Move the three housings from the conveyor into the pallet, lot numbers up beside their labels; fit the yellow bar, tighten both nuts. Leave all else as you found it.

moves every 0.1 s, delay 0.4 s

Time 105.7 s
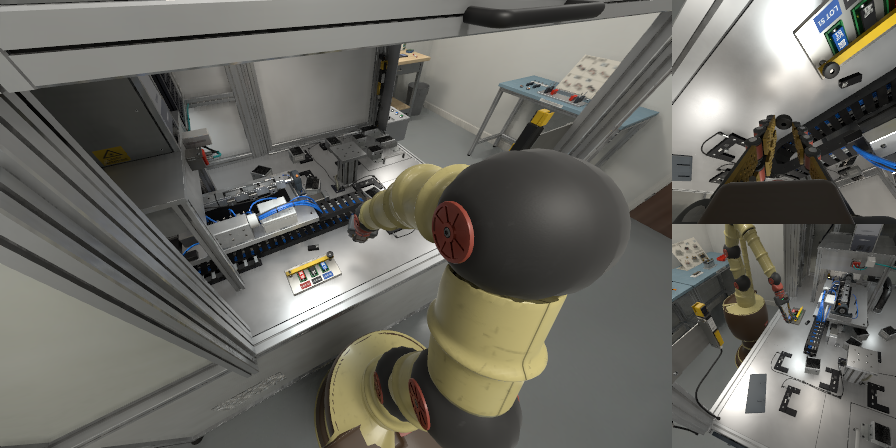C549 R513667376495588547402488513026e535532272

R448502476500491497500
R449503476499491497500
R449501477499491497500
R451504477499491497500
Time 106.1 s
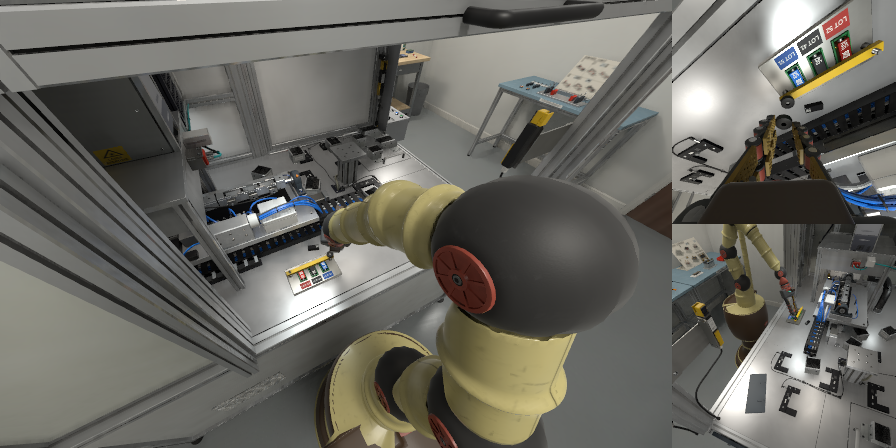C549 R490668366494588546400493500026e533534269

R455508479500492498500
R467512484500495499500
R480514490
R490511494
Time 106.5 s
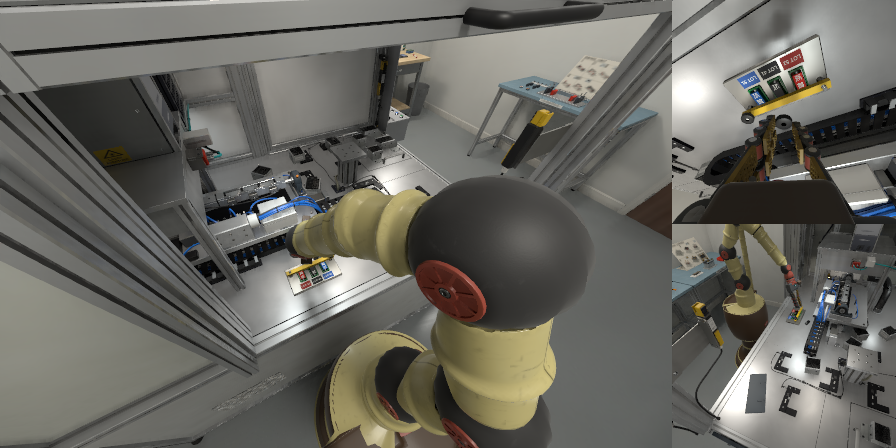C549 R468669356494589545401499488026e527535272

R495506497
hold
hold
hold
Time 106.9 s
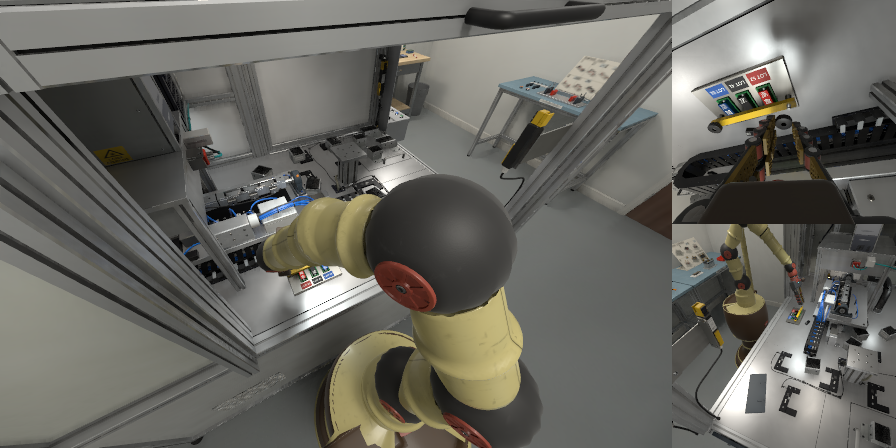C549 R458675351493589545401501483026e521538275

hold
hold
R503499500
hold
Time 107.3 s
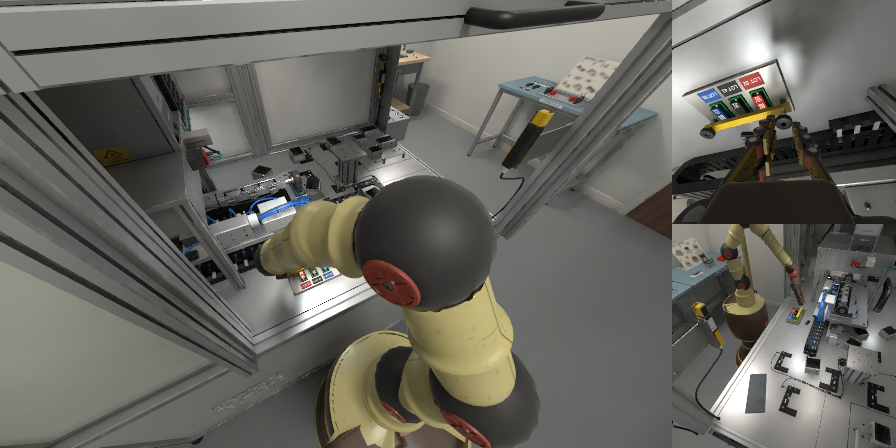C549 R457676351493589545401500483026e520538275

R502499500
hold
hold
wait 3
R501501500e500506501
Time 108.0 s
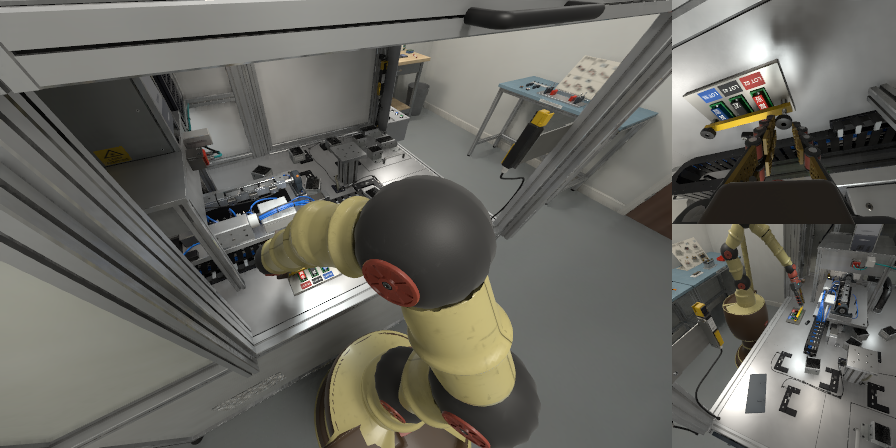C549 R458676351493589545401500483026e520538276

R500504501
R501504501
R501501501
R501502500
R501501499
R501501499
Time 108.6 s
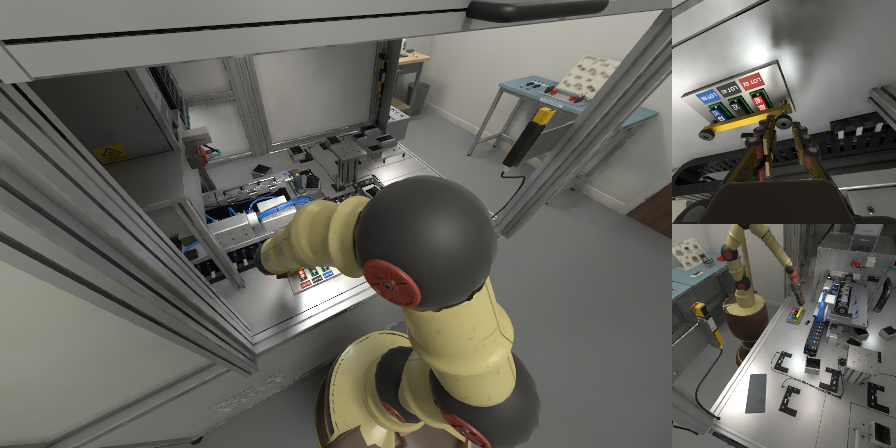C549 R458676351493589545401500483026e519538276

R501502500
R501500500
hold
hold
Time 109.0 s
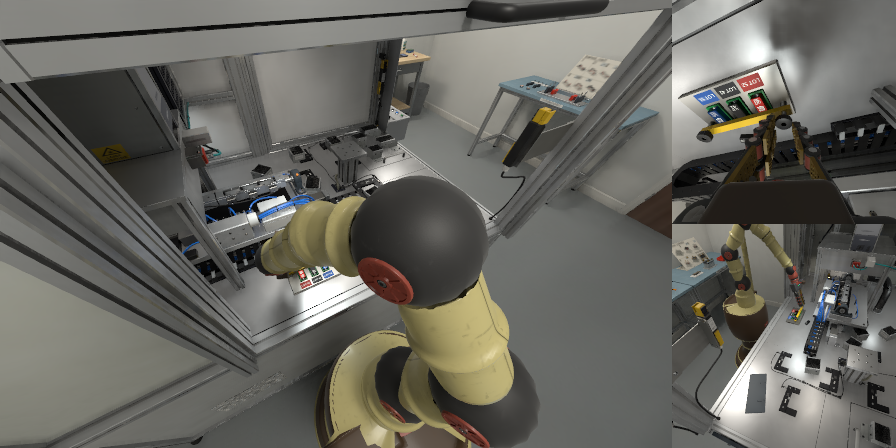C549 R458677351493589545401500483026e519539276

R501500500
R501502500500500500511
hold
hold
hold
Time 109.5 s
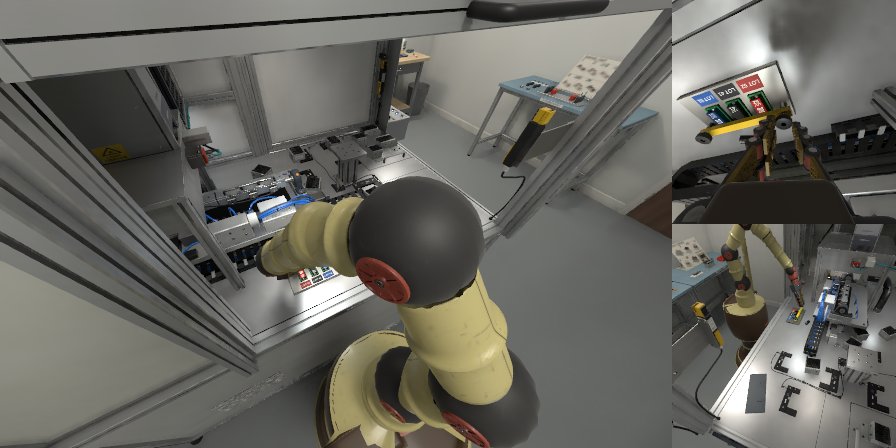C549 R457678352493589545401500483026e518539277

R502499499
hold
R502499499499499500500
R502500499493496499500
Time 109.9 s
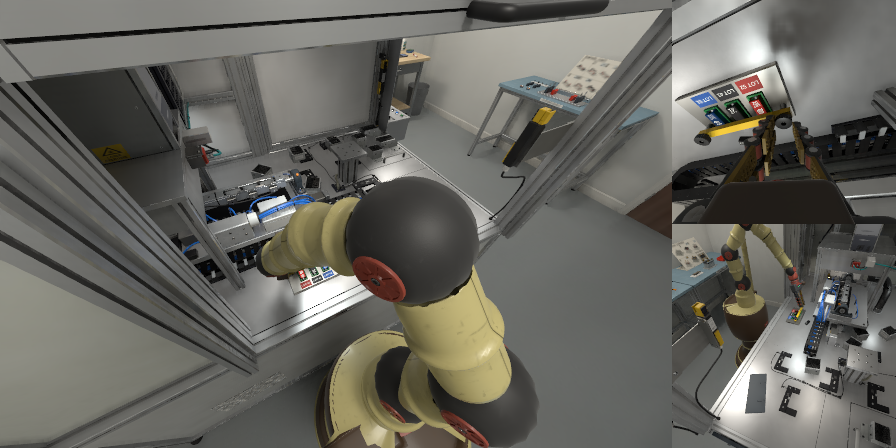C549 R457679352493589545401500483037e518539277

R502500500487492497500
R501500502484490496500
R501501501484489495500
R501501500483489495500
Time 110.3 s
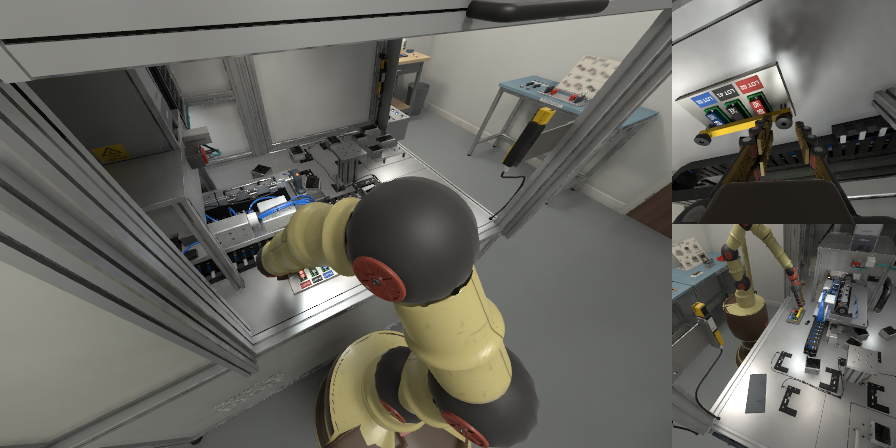C549 R458679352492591541402500481037e517538279

R501500499482489494500
R500499500485488494500
R500499500490488496500
R501499499494491498463
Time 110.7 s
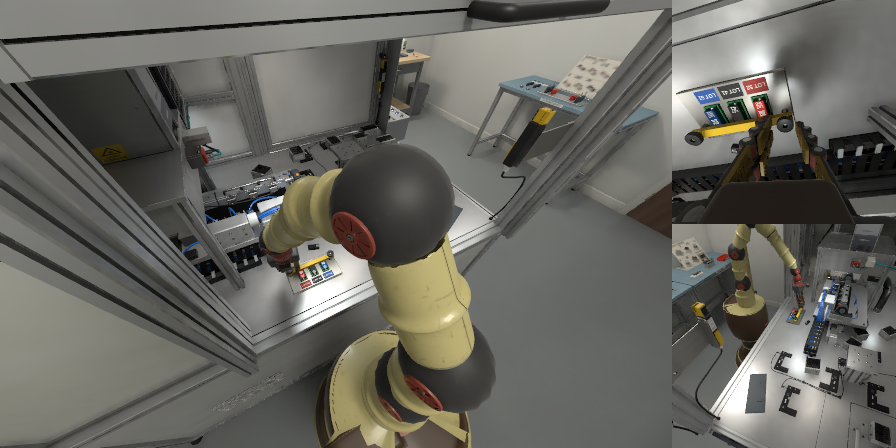C549 R458680352494598521405501467037e513536287

hold
hold
R502498500500500500500
hold
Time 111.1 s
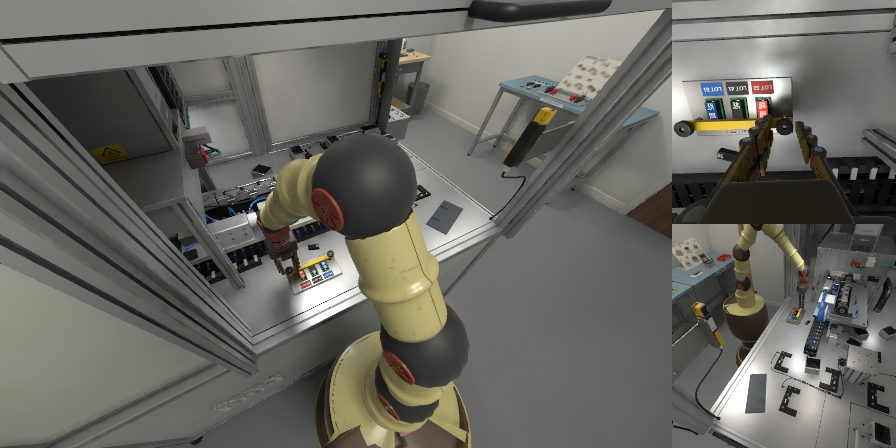C549 R458680351500600500413500451037e509539294

hold
hold
hold
R502499501501512500500
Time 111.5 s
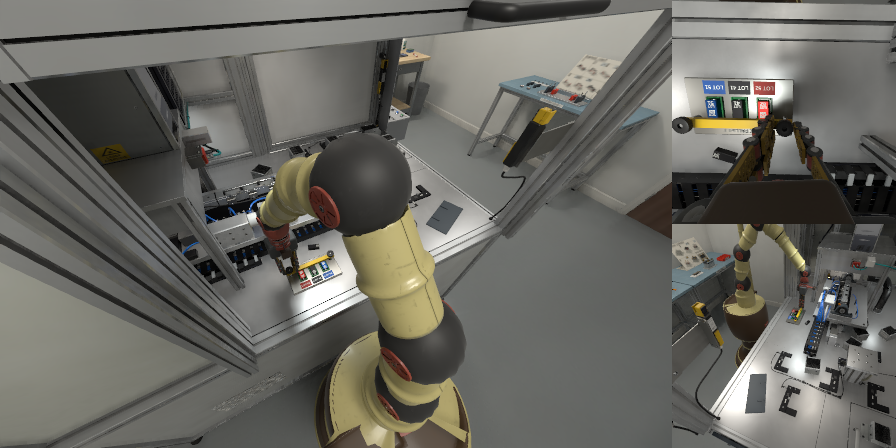C549 R458680352500600500413500450027e509539295

R502499501501535500500
R502499501501551500500
R502499501501556500500
R502499501501557499500
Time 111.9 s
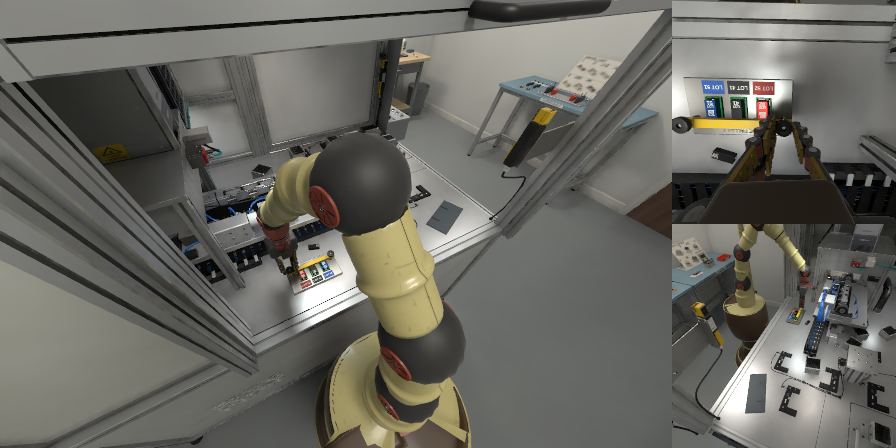C549 R458680352500600500412500452026e509539295

R502499501501557499500
R502499500501557500500
R502499500501557500500
R502499500501557500500
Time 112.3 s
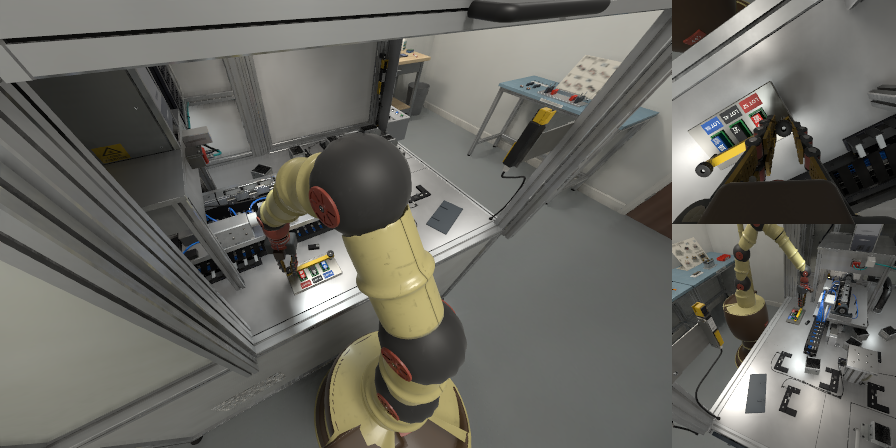C549 R458680352500600500403500523026e509539295

R502499500501557500500
R502499501501557500500
R502499501501557500500
R502499501501557500500
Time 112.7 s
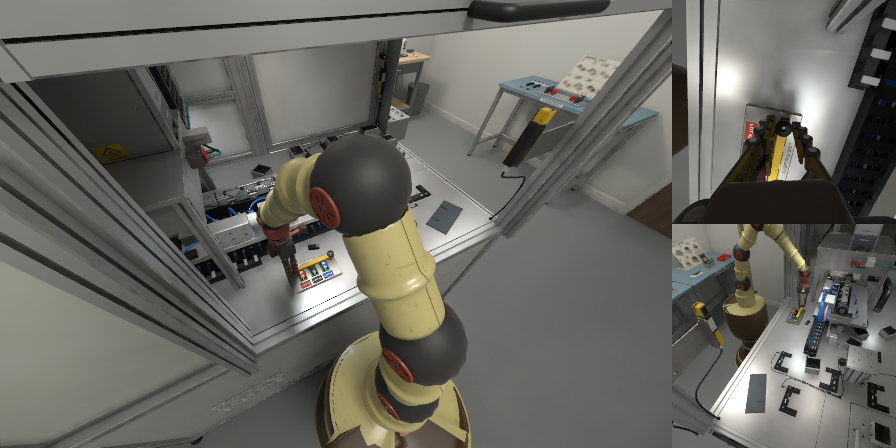C549 R458680352500600500462500592026e509539295

R502499501501556500500
R502499501501556500500
R501499501501557499500
R501499501501557499500
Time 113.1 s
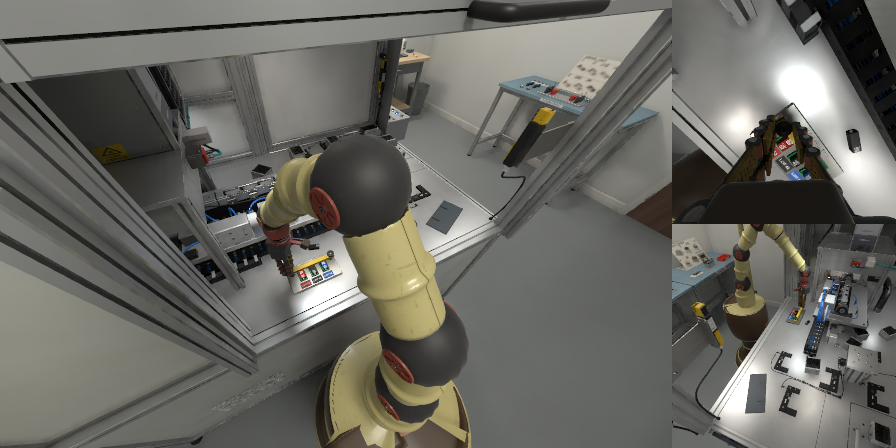C549 R458680352500600500534500594026e509539295

R501499501501557500500
R502499501501557500500
R502499501501557499500
R502499501502557499500
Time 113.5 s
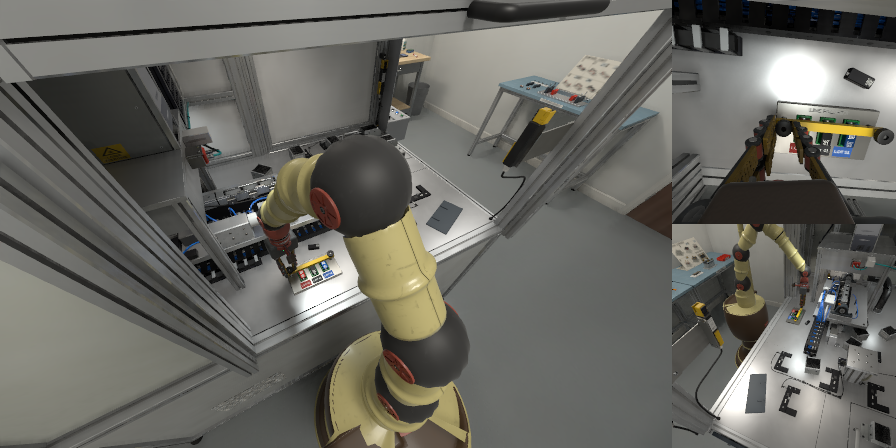C549 R458680352500600499596500528026e509540295

R502499501502557499500
R502499501501557500500
R502499501501557500500
R502499501501557500500
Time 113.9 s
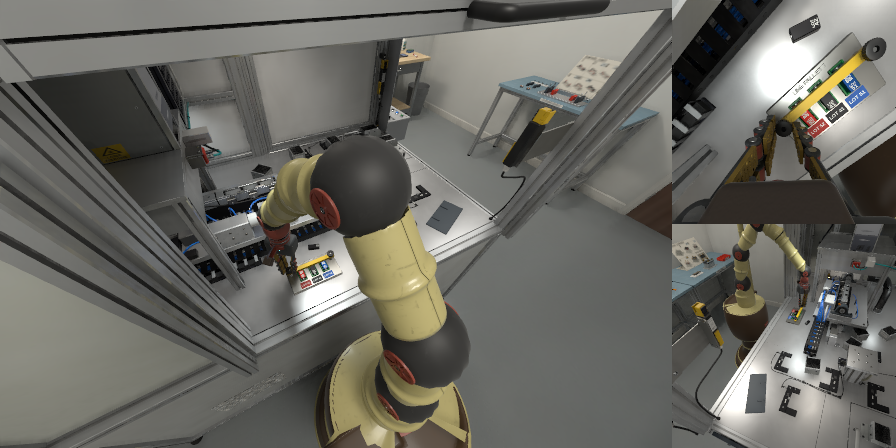C549 R458681352500600499590500456026e509540295

R502499501501557500500
R502499501501557499500
R502499501501556499500
R502499501501544499500
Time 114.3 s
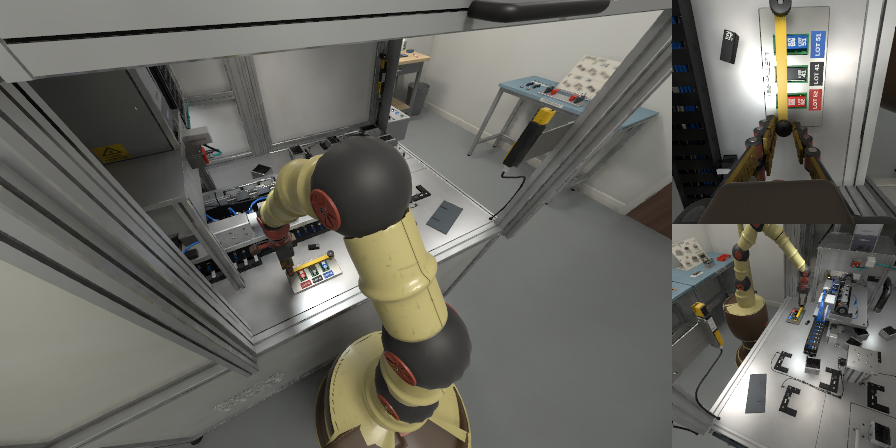C549 R458681352500600499527499404026e509540295

R502499501501522500500
hold
hold
R502499501501501500510
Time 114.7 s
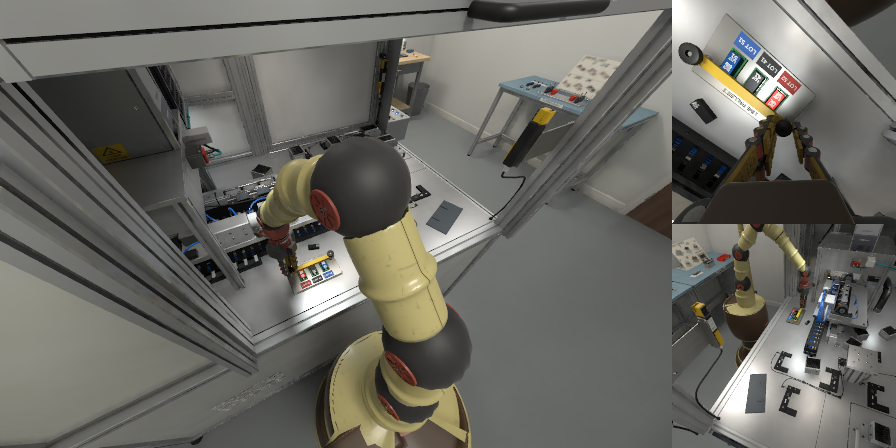C549 R458681352500600499443499418026e509540295

hold
hold
hold
hold
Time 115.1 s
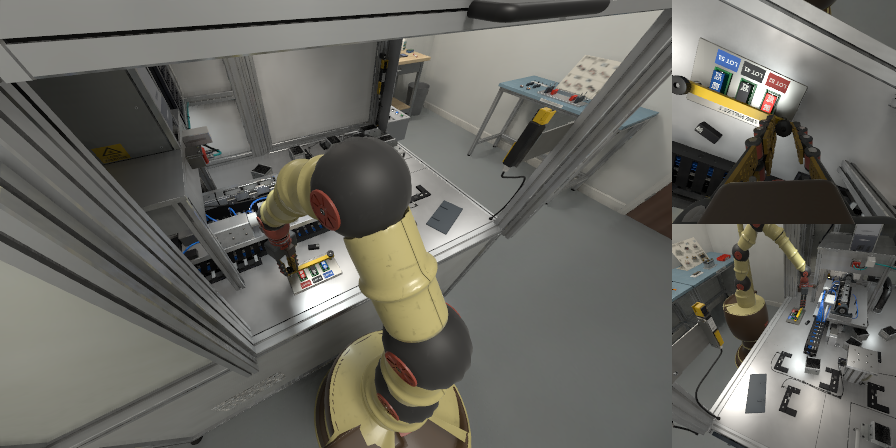C549 R457681352500600499439499421026e509540295

hold
R502498499
hold
R502498499500496500500
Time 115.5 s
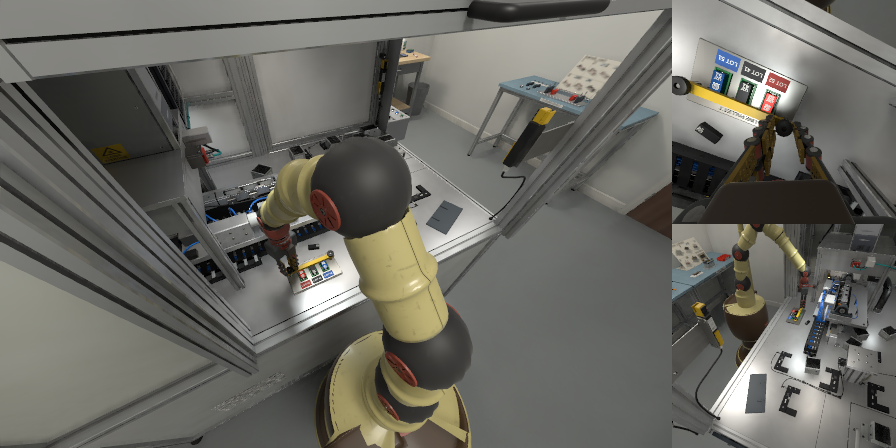C549 R458681352500600500438499421036e509540294

R501499499500476500500
R501499500500455500500
R501499500500446500500
R502498499500445500500
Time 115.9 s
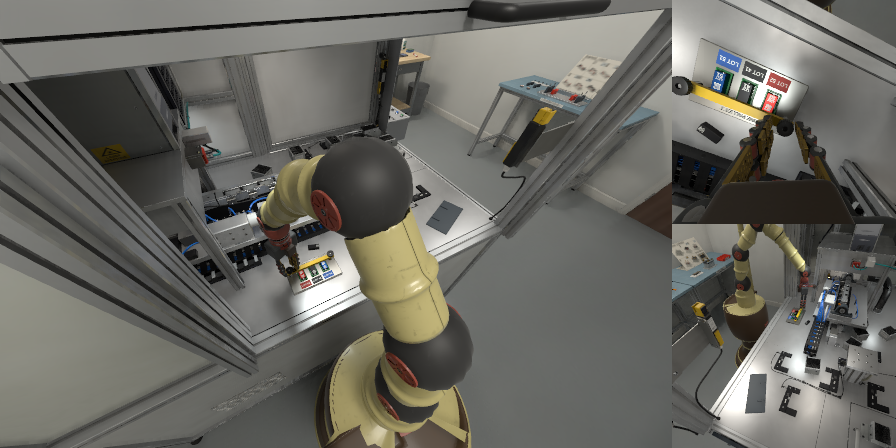C549 R458681352500600500440500420036e509540294

R502498499500444500500
R501498499499444500500
R501498500499444500500
R501499500500444500500
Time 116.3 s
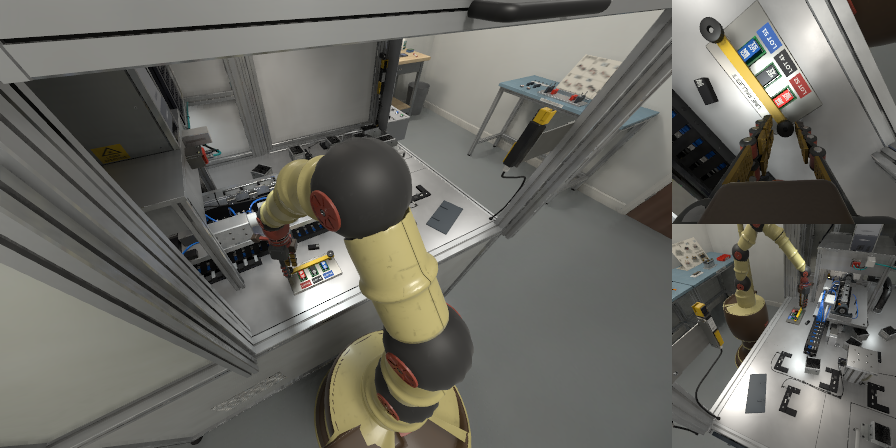C549 R458681352500600500520500402036e509540294

R501499500500444500500
R502498499499444500500
R502498500499444500500
R501498500500444500500
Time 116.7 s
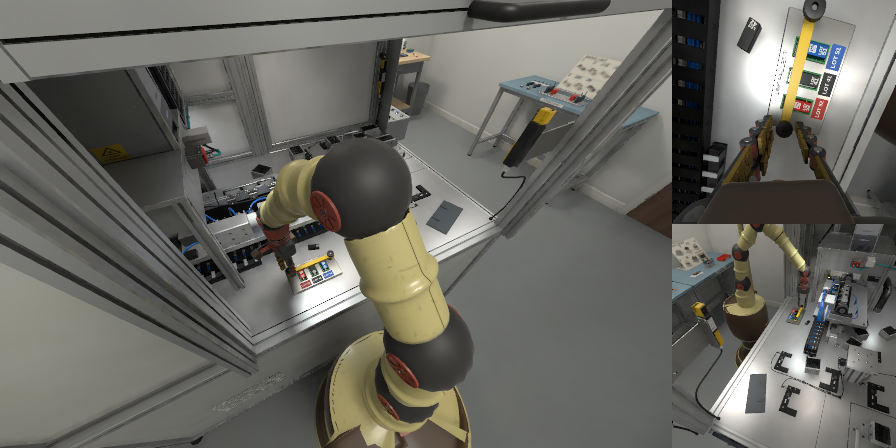C549 R458681352500600500587500450036e509540294

R501498500500444500500
R501498499499444500500
R501499500499444500500
R501499500500444501500
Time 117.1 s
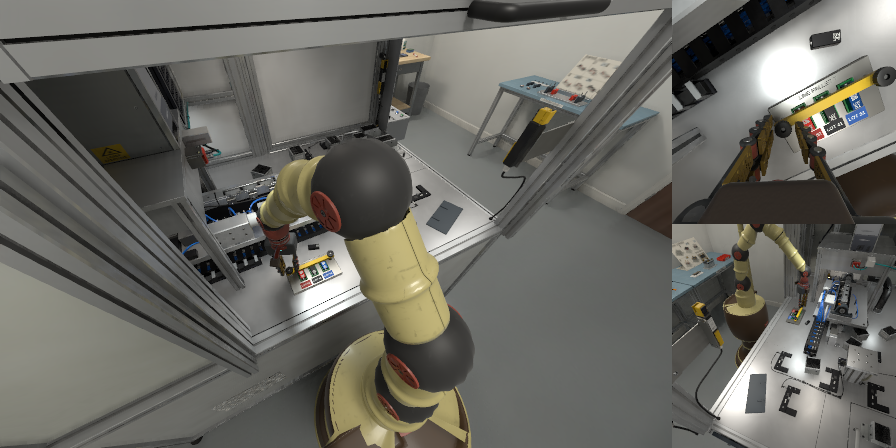C549 R458681352500600500598500521036e509540294

R501499500500444501500
R502498499500444500500
R502498499500444500500
R501498499500444500500
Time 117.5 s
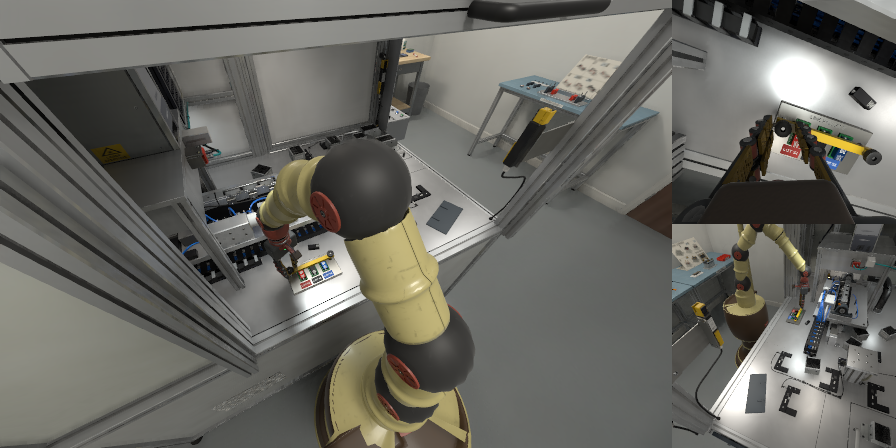C549 R458681352500600500540500592036e509540294

R501498500500445500500
R501498500499445500500
R501499500499444500500
R501499499500444500500
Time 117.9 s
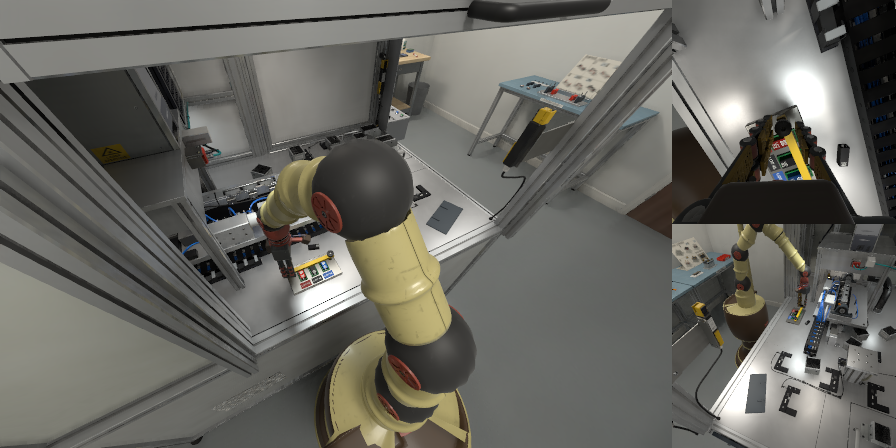C549 R458681352500600500458500591036e509540294

R502498499500444500500
R502498499500444500500
R501498500500444501500
R501498500499448501464
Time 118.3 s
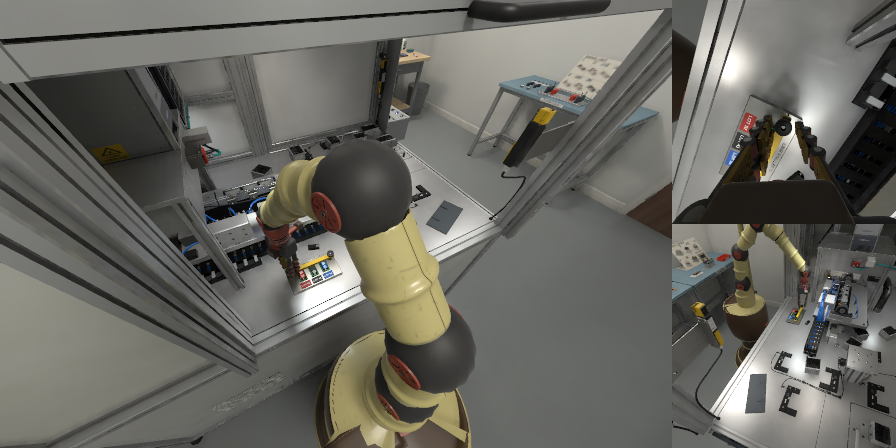C549 R458681352500600500405500530036e509540294

R501498500499467500500
R501499499500488500500
hold
R502498499
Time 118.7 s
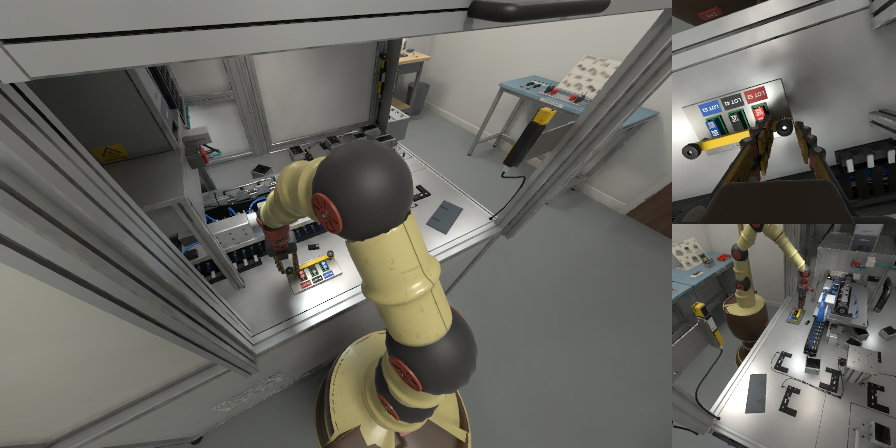C549 R458681352500600500408500460036e509540294

hold
hold
hold
R502498500500504500500
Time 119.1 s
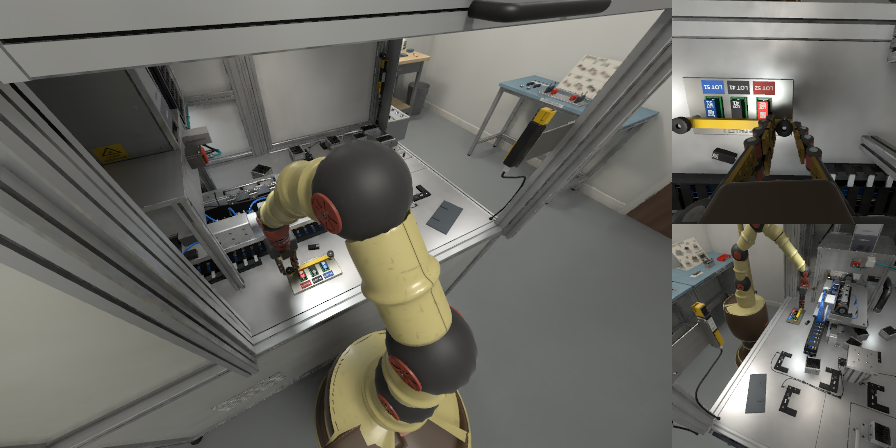C549 R458681352500600500413500450027e510540294

R502498500500524500500
R502498500501545500500
R502498500501555500500
R502498500500557500500
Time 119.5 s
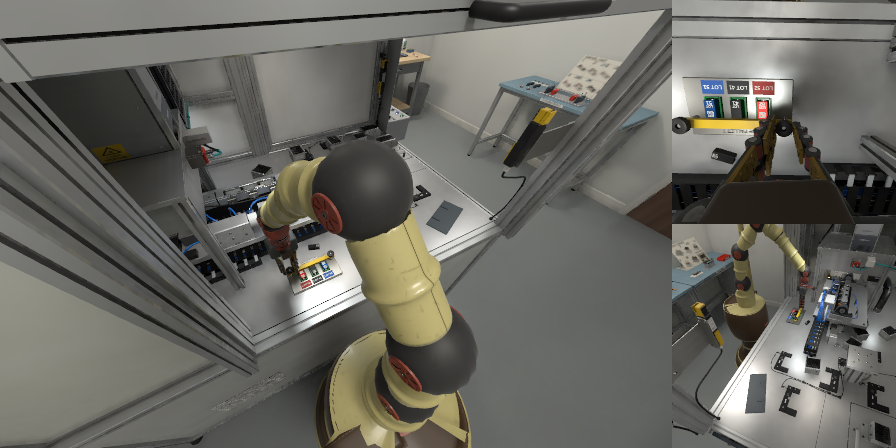C549 R458681352500600500412500452026e510540294

R502498500500556500500
R502498500500556500500
R502498500500557500500
R502498500501557499500
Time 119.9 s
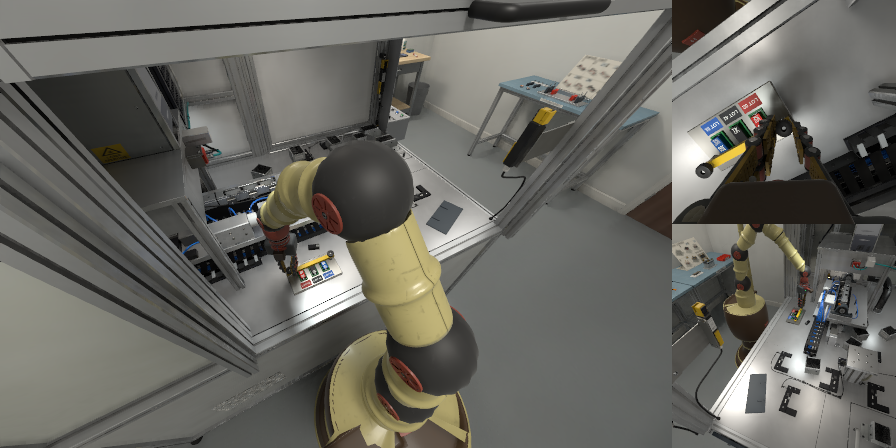C549 R458681352500600500406500534026e510540294

R502498500501556499500
R501498501500556500500
R501498501501556501500
R501498501501557500500
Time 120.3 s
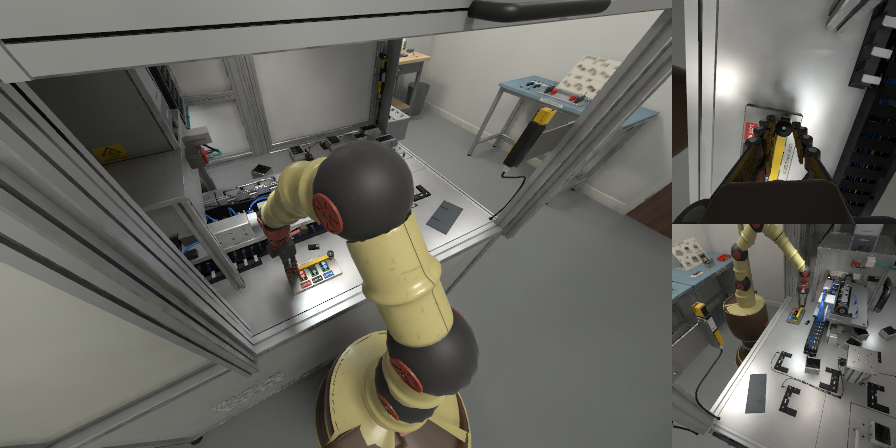C549 R458681352500600500463500593026e510540294

R501498501501557500500
R501498501501556500500
R501498501501556500500
R501498501501556500500
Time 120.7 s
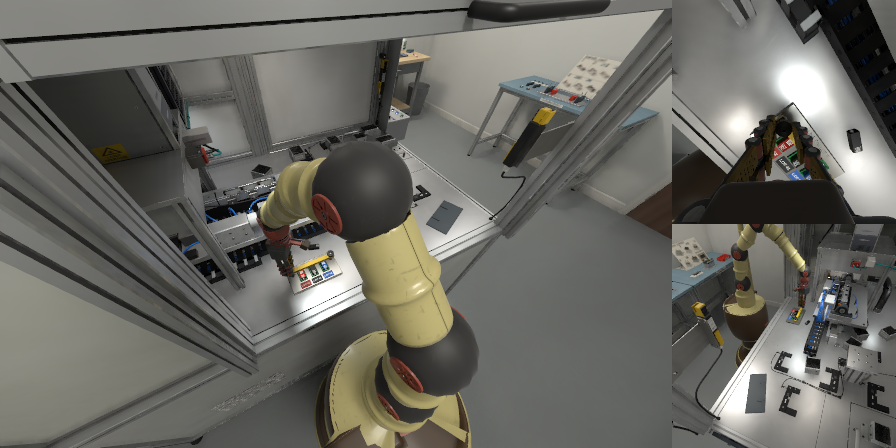C549 R458681352500600499545500589026e509541294

R502498501501556500500
R502498501501557499500
R502498501501557499500
R502498501501556499500
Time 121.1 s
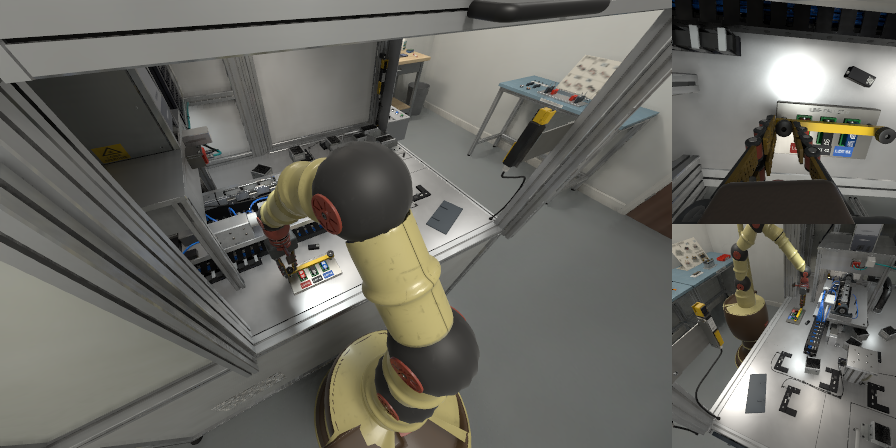C549 R458681351500600499593501537026e510541294

R502498501501556499500
R502498501501556499500
R502498501501556499500
R502498501501556500500
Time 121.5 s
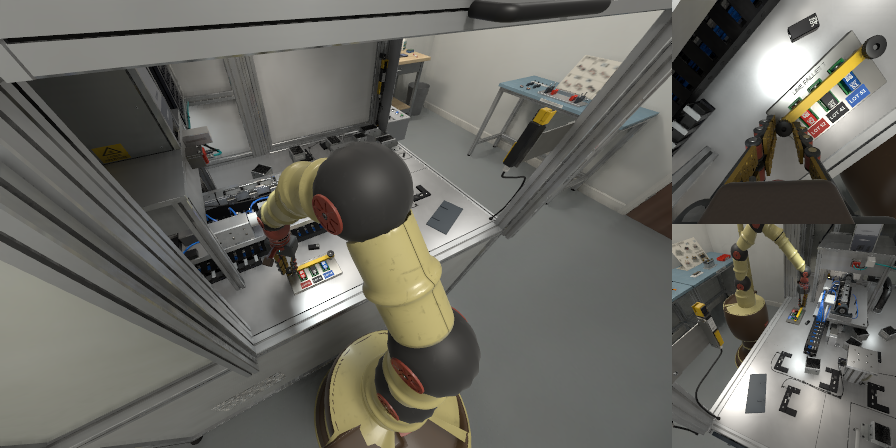C549 R458681351500600499589500455026e510541294

R502498501501557500500
R502498501501557499500
R502498501501556499500
R502498501501552499500
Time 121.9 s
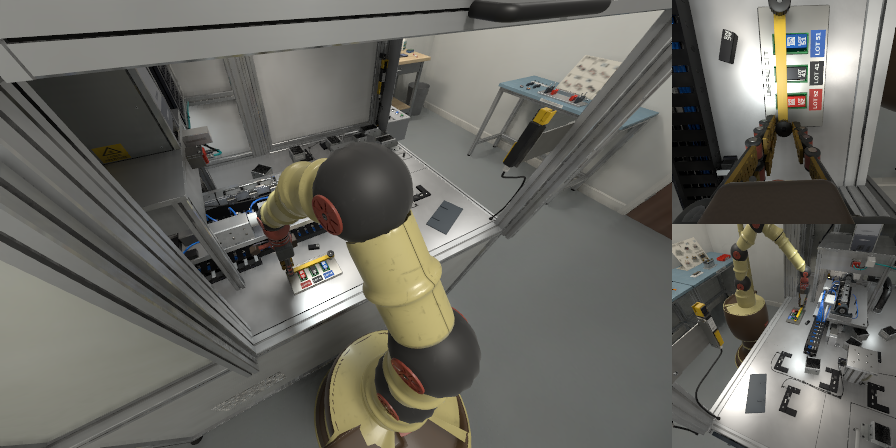C549 R458681351499600499515499401026e510541294

R503498501501533499500
R503498501501512499500
hold
hold
